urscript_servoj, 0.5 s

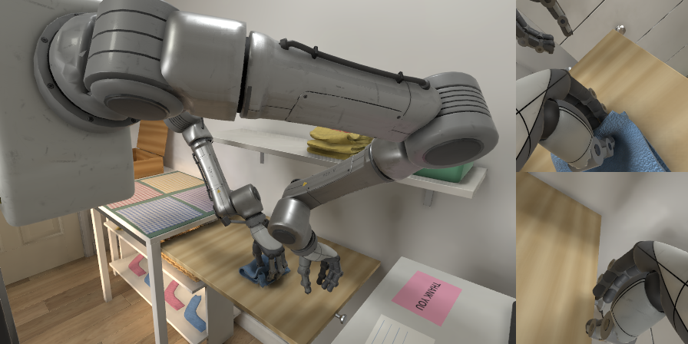R joints 68 53 -107 116 -158 69 -60, 497 -238 817, 0 0 -100, 97 -26 0, 30, tips 15 27 135, 25 74 135, 6 74 135, -12 74 132. L joints 74 21 -126 85 23 -3 47, 514 -57 750, 6 5 -100, 5 100 5, 15, tips 17 -40 131, 24 -70 135, 7 -73 135, -12 -71 132. Torso joints 817. Base. Camera -69 -563 1299, 70 66 -29, 69 -72 2
servoj([1.1944, 0.9306, -1.8588, 2.0188, -2.7543, 1.2120, -1.0441]) # right
rq_move(180) # right
set_thumb([0.015, 0.027, 0.135]) # right
set_index([0.025, 0.074, 0.135]) # right
set_middle([0.006, 0.074, 0.135]) # right
set_ring([-0.012, 0.074, 0.132]) # right
servoj([1.2957, 0.3669, -2.1952, 1.4774, 0.4035, -0.0458, 0.8280]) # left
rq_move(217) # left
set_thumb([0.017, -0.040, 0.131]) # left
set_index([0.024, -0.070, 0.135]) # left
set_middle([0.007, -0.073, 0.135]) # left
set_ring([-0.012, -0.071, 0.132]) # left
set_torso([0.817])
set_base([0.000, 0.000, 0.0000])

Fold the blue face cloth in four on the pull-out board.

servoj([1.1949, 0.9308, -1.8588, 2.0178, -2.7530, 1.2105, -1.0451]) # right
set_thumb([0.015, 0.027, 0.134]) # right
servoj([1.2966, 0.3565, -2.2006, 1.4700, 0.4072, -0.0519, 0.8299]) # left
rq_move(208) # left
set_thumb([0.016, -0.035, 0.133]) # left
set_index([0.025, -0.070, 0.135]) # left
set_middle([0.007, -0.070, 0.135]) # left
set_ring([-0.012, -0.066, 0.132]) # left
set_base([0.000, 0.000, 0.0001])
